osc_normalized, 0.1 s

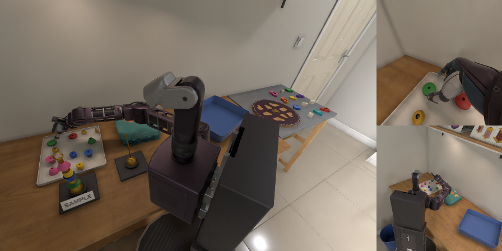R 720 3 51, 28 58 -76, 90 -43 0, 33, tips 13 8 105, 13 71 106, 5 37 62, -8 34 55, -18 33 49. Base. Camera -62 280 656, 28 -72 -63, -90 -43 10

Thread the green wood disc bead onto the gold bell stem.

[0.016, 0.029, -0.050, 0.000, 0.000, 0.000, 0.22, 0.000, -0.007, 0.000, -0.001, 0.008, 0.000, 0.000, 0.000, 0.000, 0.000, 0.000, 0.000, 0.000, 0.000, 0.000, 0.000, 0.000, 0.000]
